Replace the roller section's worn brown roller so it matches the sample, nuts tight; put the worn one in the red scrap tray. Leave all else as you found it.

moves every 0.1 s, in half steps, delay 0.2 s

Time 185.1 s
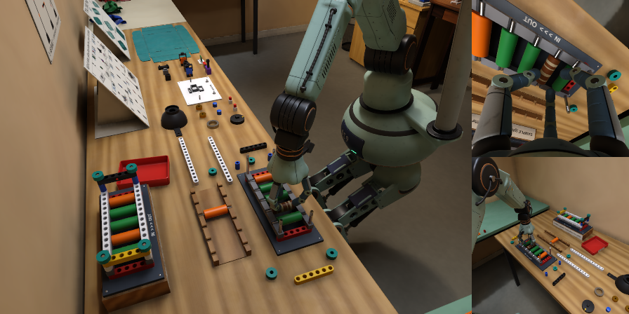C539 R526653397500600500533500405037t500473646i523513647m477513646e564536452

R500530500
R500526500
R502518501
R500510500
hold
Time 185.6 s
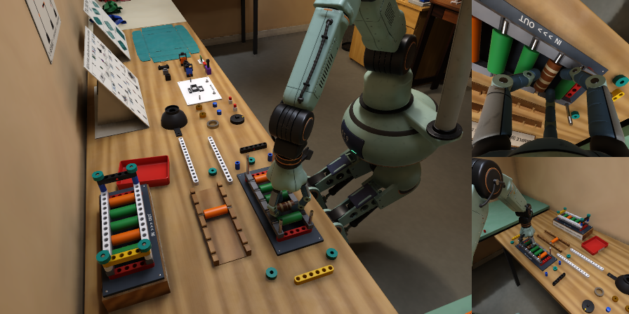C539 R526659397501600501533501405037t500473646i523513647m477513646e562539450

R500502500i501500500
Rm499500500
hold
Rt500505500i497498500m504498500
hold
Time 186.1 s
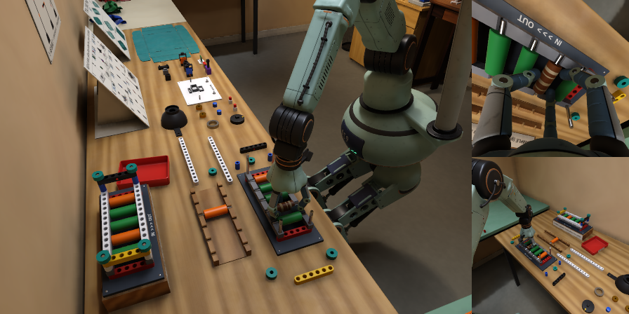C539 R526660397500600501533500405036t500473646i522513646m478513646e562539449

R501500498t500505500i496498500
Rt500499500i496497500m504497500
Ri496497500m504497500
R501502498i496497500m505497500
R501502498i495497500m505497500
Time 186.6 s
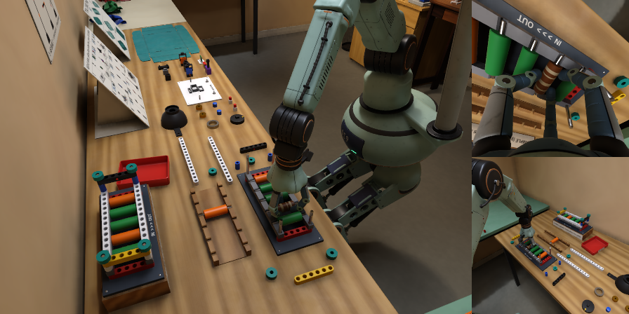C539 R526660397500600501533501405030t500475647i519512647m481512647e562539449

Ri495497499m505496499
R501500498i495496499m505496499
Ri495496499m501499499
R499500497i495496499
Ri495496499
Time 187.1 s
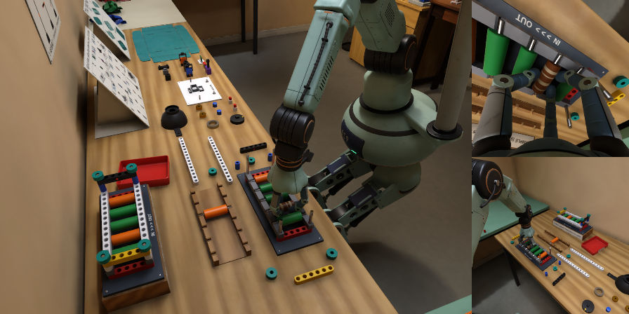C539 R526660397500600501533501405024t500473647i514509647m486509647e562539449

Ri495496499
Ri494496499
hold
Ri494495499
Ri493494498
